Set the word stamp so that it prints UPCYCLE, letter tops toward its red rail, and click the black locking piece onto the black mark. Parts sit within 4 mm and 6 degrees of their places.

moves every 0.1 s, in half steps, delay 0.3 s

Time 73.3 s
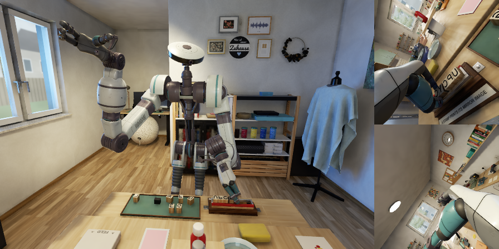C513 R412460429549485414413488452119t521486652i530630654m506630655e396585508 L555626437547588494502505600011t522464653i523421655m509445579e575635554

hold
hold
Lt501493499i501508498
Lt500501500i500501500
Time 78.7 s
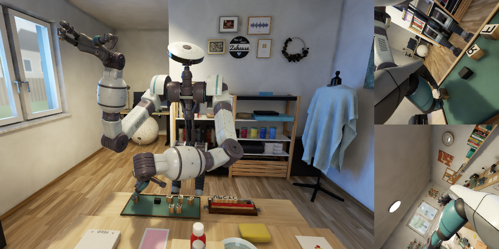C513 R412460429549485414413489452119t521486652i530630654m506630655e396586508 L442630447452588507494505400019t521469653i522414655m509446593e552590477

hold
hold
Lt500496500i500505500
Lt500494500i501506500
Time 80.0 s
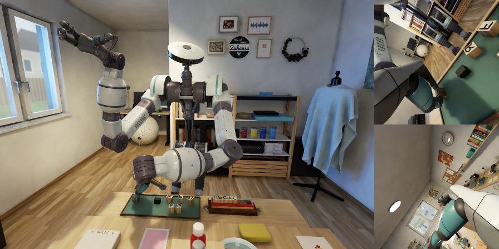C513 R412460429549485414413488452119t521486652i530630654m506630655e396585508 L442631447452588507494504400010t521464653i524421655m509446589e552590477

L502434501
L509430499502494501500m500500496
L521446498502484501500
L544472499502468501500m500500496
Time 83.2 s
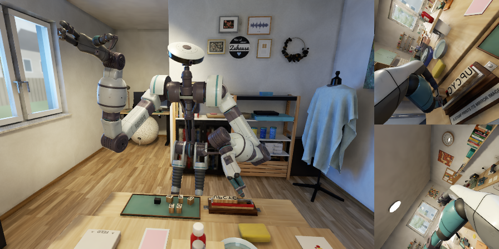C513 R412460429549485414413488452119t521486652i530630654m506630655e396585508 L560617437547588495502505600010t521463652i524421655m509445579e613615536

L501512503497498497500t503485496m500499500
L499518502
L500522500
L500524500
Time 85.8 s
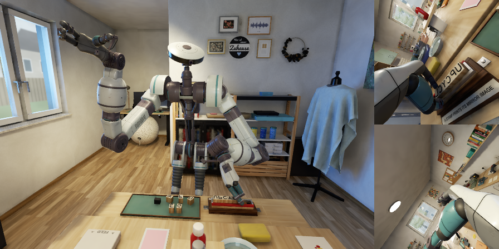C513 R412460429549485414413488452119t521486652i530630654m506630655e396585508 L559626437549587494501506600018t522468653i523415655m509445582e612617540

L490456499501500504500m500500503
L471468497502500513500m499500503e478504478
L448484498503500524500e461516485
L420494496504498535500e436530490
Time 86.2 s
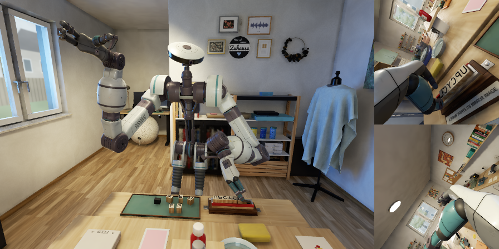C513 R412460429549485414413488452119t521486652i530630654m506630655e396585508 L559620437548588494501506600018t522469653i523415655m509446590e612616538

L397496495503498545500e414540494
L382496494503498551500e403544501
L378500495504500554500e401544508
L376500494503500556500e400540517
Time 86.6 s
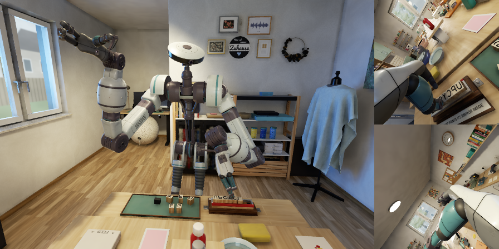C513 R412460429549485414413488452119t521486652i530630654m506630655e396585508 L545617436529595496499504600018t521469653i523415655m508446593e604619535

L376502494501498555500e402538526
L380508494501498555500
L389518494501498551500e440524536
L409528496501498542500e482512532
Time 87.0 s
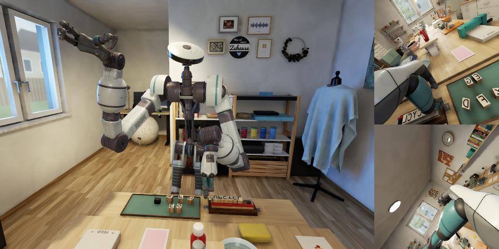C513 R412460429549485414413488452119t521486652i530630654m506630655e396585508 L518617435491600498497501600018t521469653i523415655m508446593e583628535

L434534498500500532500e492510533
L462530501500500521500e490510531
L483522501
hold
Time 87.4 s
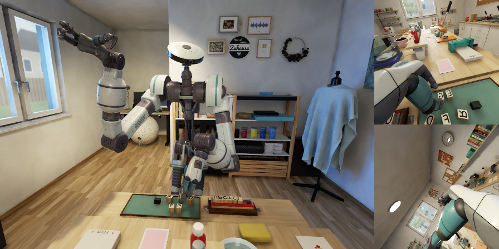C513 R412460429549485414413489452119t521486652i530630654m506630655e396585508 L495620433459591499496499600018t521469653i523415655m508446593e570633541

hold
hold
hold
hold
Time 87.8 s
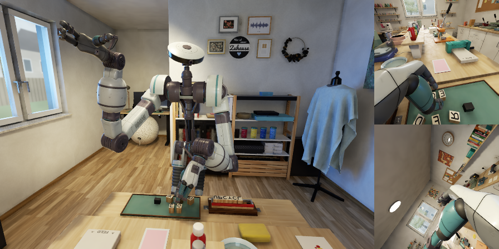C513 R412460429549485414413488452119t521486652i530630654m506630655e396585508 L491624433453588499496499600018t521469653i523415655m508446593e568634544

hold
L493506496e508498494
L486510491498502499500e512496487
L481514488e504496487
L479516487
L484520491
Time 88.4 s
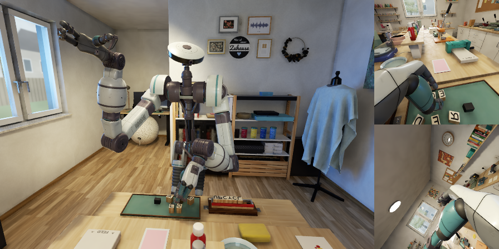C513 R412460429549485414413488452119t521486652i530630654m506630655e396585508 L490625433453588498496500600018t521469653i523415655m508446593e569634544

L493526496
L500524500
L502518501
L500514500
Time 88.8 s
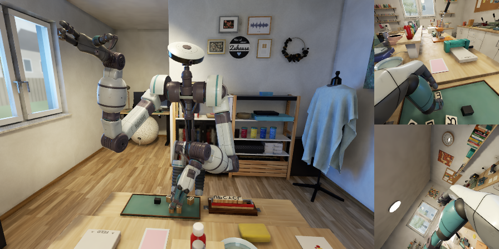C513 R412460429549485414413488452119t521486652i530630654m506630655e396585508 L487628430454589498496500600018t521469653i523415655m508446593e568634542

L500510500
hold
hold
hold
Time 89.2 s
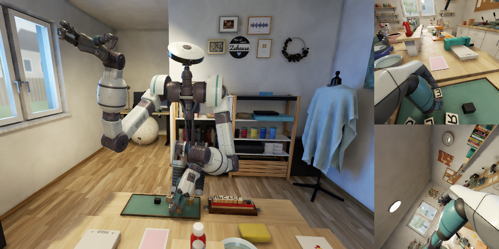C513 R412460429549485414413488452119t521486652i530630654m506630655e396585508 L487632430453588498496500600018t521469653i523415655m508446593e569634544

Lt500499500i500502500
Lt500496500i501505500
hold
Li501505500
Lt500497500i500504500
Lt500499500i500502499
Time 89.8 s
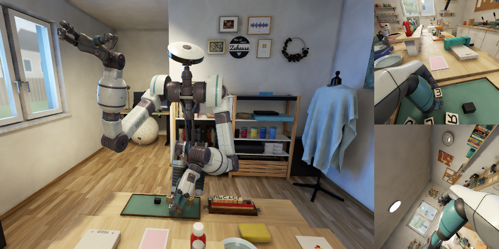C513 R412460429549485414413488452119t521486652i530630654m506630655e396585508 L487632430453589498496500600017t522468653i523416655m508446593e569635545

Lt501493499i501508498m500500498
Lt501487497i502513496m501501496
L500498500t501485496i502515496
L500486500t501484496i502515496m500500496
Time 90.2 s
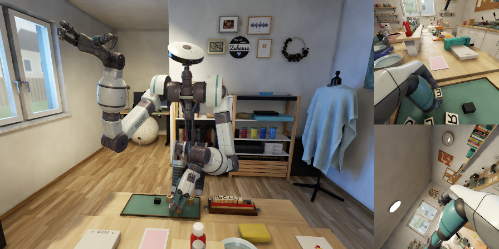C513 R412460429549485414413488452119t521486652i530630654m506630655e396585508 L487632430453588498496500600012t522466653i523420655m508446593e569634545

L500468500m500500496
L500444500m500500496
L503430499m500500496
L519438500
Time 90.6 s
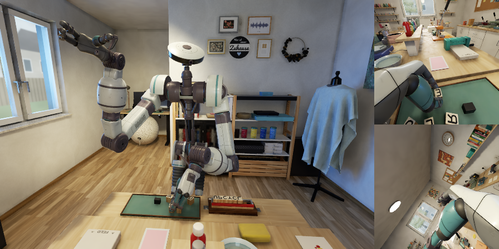C513 R412460429549485414413488452119t521486652i530630654m506630655e396585508 L487632430454589498496500600010t521464653i524421654m509447589e569634544

L541458503m500500496
L572480506500502500500
L599492506m500499497
L622500507
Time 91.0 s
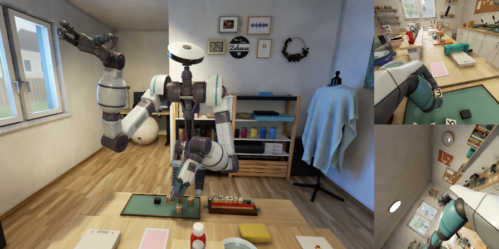C513 R412460429549485414413488452119t521486652i530630654m506630655e396585508 L488619430453588498496501600010t521464653i524422655m509446584e568633538

L632500508
L636500507503502499500t502484496m500499498
L636500507
L637500506
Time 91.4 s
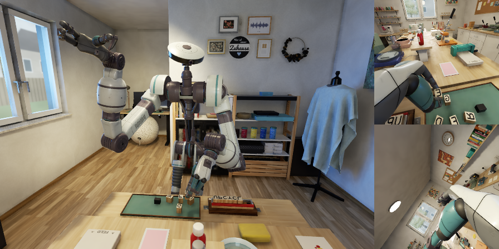C513 R412460429549485414413488452119t521486652i530630654m506630655e396585508 L507616432453589498497501600011t521464653i524422655m509445580e581631543

L636502507
L634502509
L623504508500502500500
L601508507
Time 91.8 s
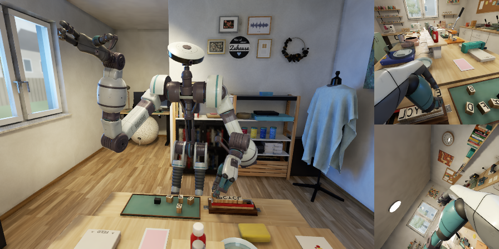C513 R412460429549485414413488452119t521486652i530630654m506630655e396585508 L536616434454589499498500600011t521464653i524422655m509444578e601626552

L572510504
L541508503
L519506500501500498500
hold
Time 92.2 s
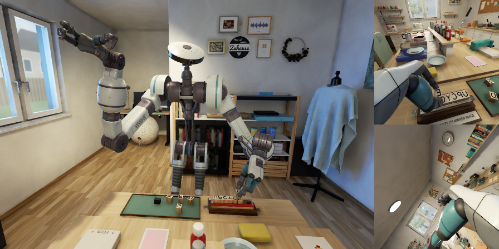C513 R412460429549485414413488452119t521486652i530630654m506630655e396585508 L561617436453588499499500600011t521464653i524422655m509444578e614620562

L500502500
hold
hold
L499502502
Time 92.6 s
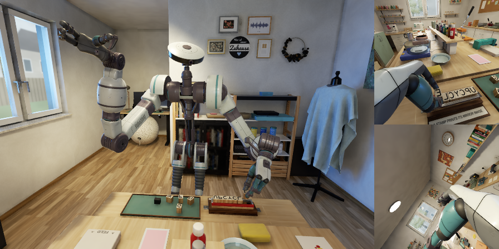C513 R412460429549485414413488452119t521486652i530630654m506630655e396585508 L567618436454589499499500600011t521464653i524422655m509444578e617619564

L499506502499498502500
L499514502
L499522502
L500522500
L498520499
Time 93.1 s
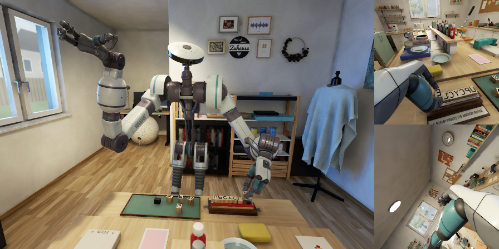C513 R412460429549485414413488452119t521486652i530630654m506630655e396585508 L567618437454589499498500600011t521464653i524422655m509444578e617619564

L499518497e489508507
L498518499e489508507
L498516499e492506506
L497514501
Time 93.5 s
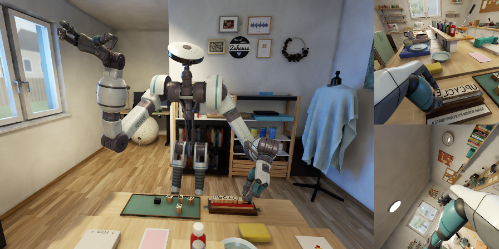C513 R412460429549485414413488452119t521486652i530630654m506630655e396585508 L567623437453588499498500600011t521464653i524422655m509444578e615620566

hold
hold
hold
Lt502489497i502512497
